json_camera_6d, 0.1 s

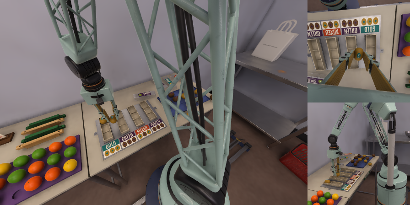R -258 87 634, 2 69 73, -95 23 -19, 41. Base. Head -30 46. Camera 1493, 0 -69 -72
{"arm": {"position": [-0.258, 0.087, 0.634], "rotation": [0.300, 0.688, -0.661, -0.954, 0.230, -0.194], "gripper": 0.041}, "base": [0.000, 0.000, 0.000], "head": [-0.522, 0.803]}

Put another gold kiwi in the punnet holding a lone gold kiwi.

{"arm": {"position": [-0.303, 0.106, 0.633], "rotation": [0.430, 0.650, -0.627, -0.903, 0.310, -0.298], "gripper": 0.038}, "base": [0.000, 0.000, 0.000], "head": [-0.522, 0.804]}
